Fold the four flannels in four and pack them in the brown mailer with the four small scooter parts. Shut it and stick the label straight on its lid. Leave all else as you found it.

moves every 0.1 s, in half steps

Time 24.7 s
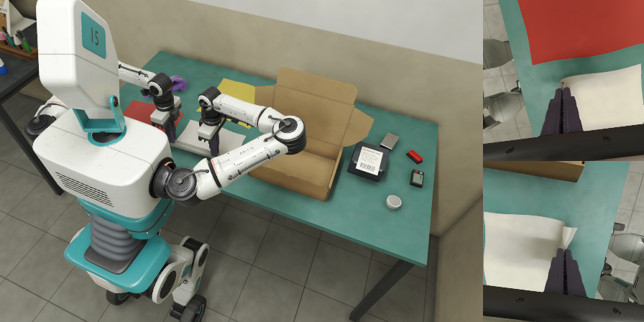C550 R476739459500600500461500408002e532663410 L434739476500600500539500592003e365675506

R520480546 L518478545
R521486548 L519486548
R523494551 L521494548
R523500551 L521502548
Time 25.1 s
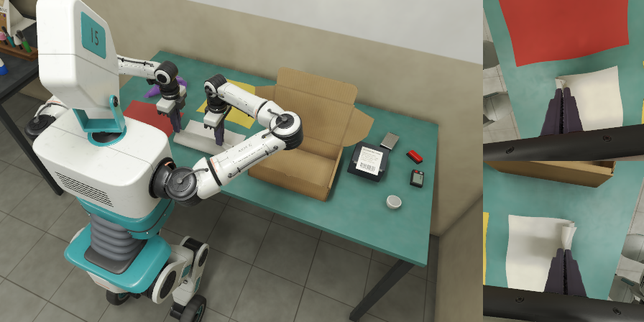C550 R480736470500600499461499408002e530663414 L438736486500600500539501592003e366674505

R521508548 L520508546
R520516546 L516514543
R519522542e491506519 L515520539
R516524535 L514526534
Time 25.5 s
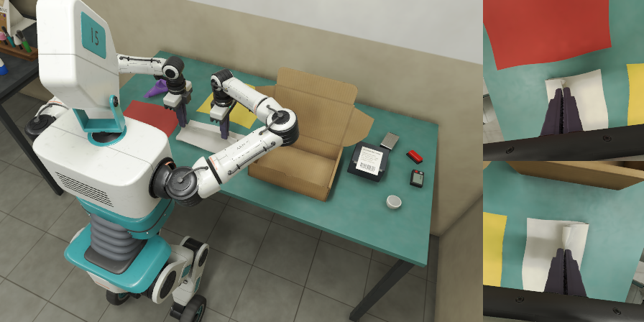C550 R485739480500600499461499408002e528664419 L442738495500600499539501592003e368676505

R513526530 L512528528
R510528525 L509528523
R508528518 L508528518
R507526514 L506526516
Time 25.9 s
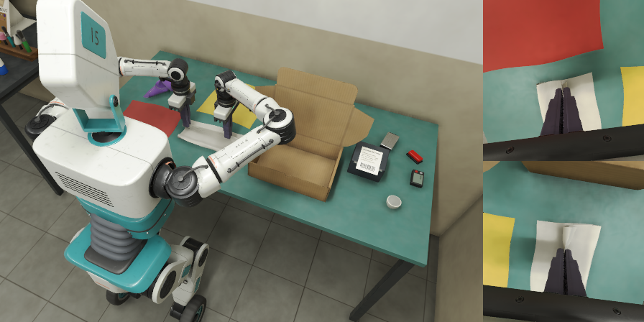C550 R487744485500600499461500408002e527667423 L444744501500600500539500592003e370680505

R505522512 L504522511
R504518509 L502518507
L501510502
R502504500
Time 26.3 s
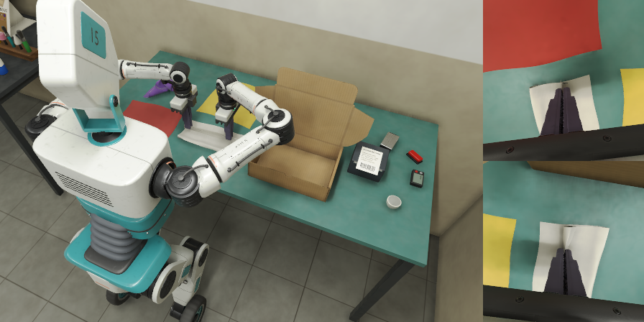C550 R488748487500600500461500408002e526669424 L445748502500600500539500592003e370682505

hold
hold
L499502498
R501502502 L497502495
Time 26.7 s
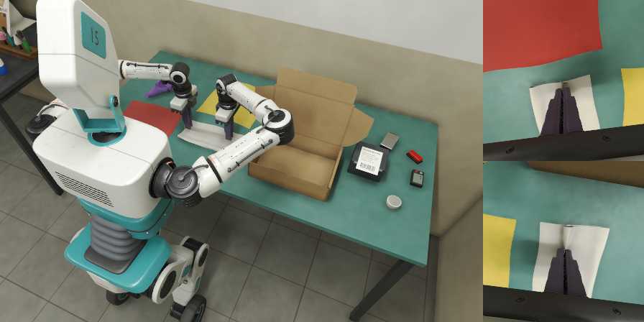C550 R488748487500600500461500408002e526669424 L445749502500600500539500592003e370682505

L497502495
R501502502500500500511 L497502495500500500511
hold
hold
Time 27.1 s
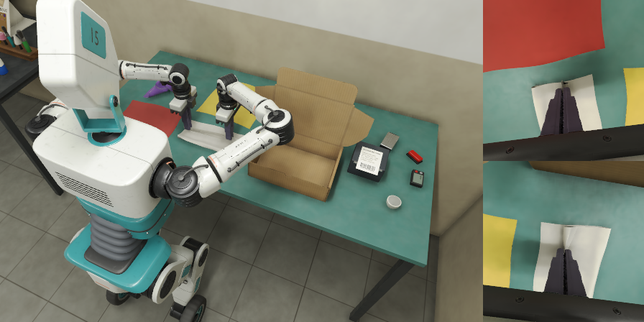C550 R488749488500600500461500408006e526670424 L445749501500600500539500592004e369682505

hold
hold
hold
R500500500500500500513 L500500500500500500513
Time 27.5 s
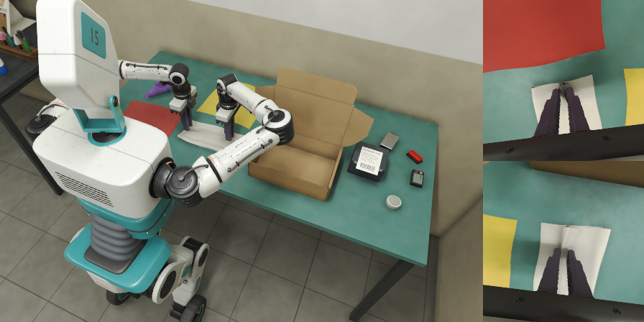C550 R488749487500600500461500408023e526670424 L444749501500600500539500592023e369682505

hold
R500500500500500500514 L500500500500500500513
hold
hold
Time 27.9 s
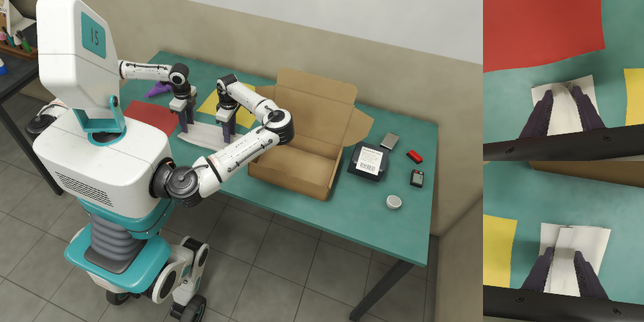C550 R488749487500600500461500408040e526670424 L444749501500600500539500592040e369682505

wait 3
R500506502500500500505 L503506505500500500506e504496499
R501512504500500500506 L504512509500500500507
R504510509 L505508514
R505502514500500500507 L506502516
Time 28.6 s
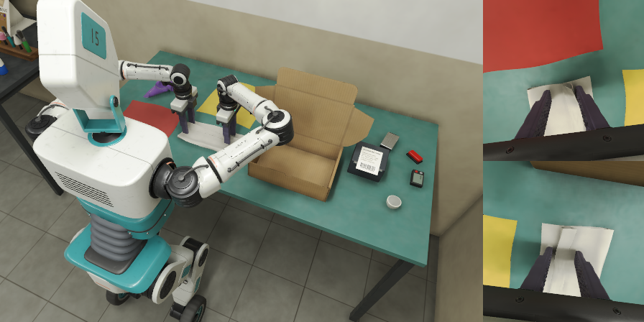C550 R489751488500600500461500408046e526671425 L445750503500600500539500592047e370682505

R504498519 L510500519
R505500522 L509500521
R507500524 L509500525
R506500526502500500503 L510500525500500500504
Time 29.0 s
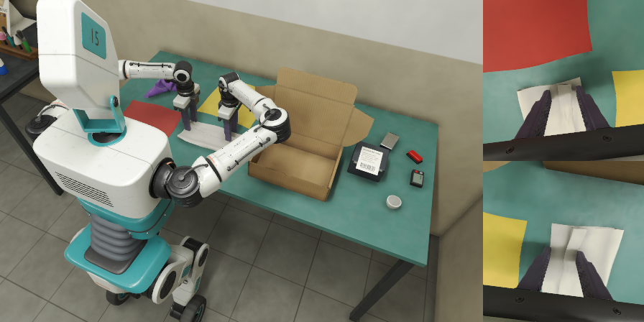C550 R490750493500600499461500408047e524671428 L447750508500600500539500592047e372682504

R506500526 L511500523
R507500524500500500500 L510500519
R503496521 L508496518
R502492519 L506492518
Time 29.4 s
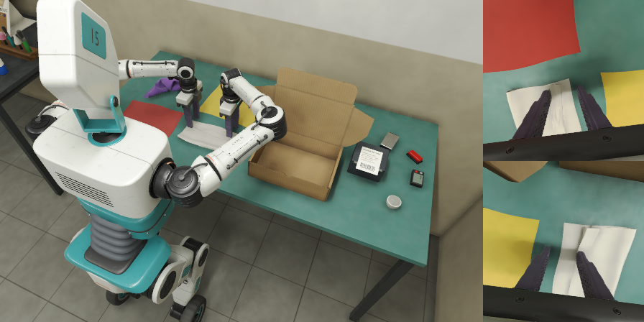C550 R491750498500600500461500408050e522672431 L449750512500600500539501592051e375682504

R500486518 L506486516
R500484516 L507484514
R500490510 L504490509
hold
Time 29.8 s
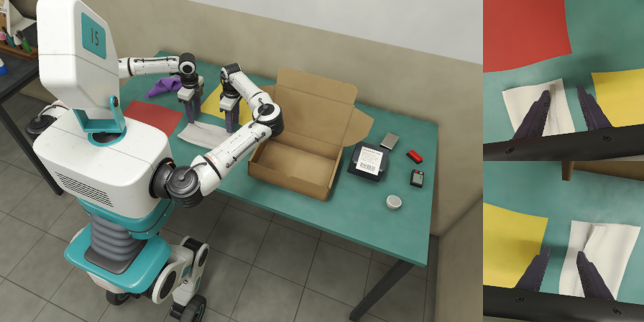C550 R491747502500600500461500408050e520671433 L450747515500600500539500592051e376681503

hold
hold
hold
R501496488505500497500 L499508498
R501494478509500496500e524484469 L499514498
